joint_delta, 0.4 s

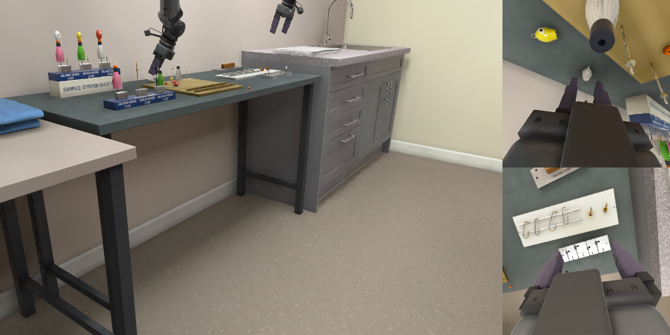R joints 35 92 -99 119 -6 -27 93, 256 -451 1043, 34 0 -94, 0 -100 0, 94. L joints 28 18 -74 60 -8 -58 -71, 482 165 871, 40 25 -88, -54 84 0, 33. Torso joints 720. Base. Camera -908 1319 1099, 56 -75 -35, -80 -60 3

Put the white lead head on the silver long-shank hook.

L512455490383516572496500
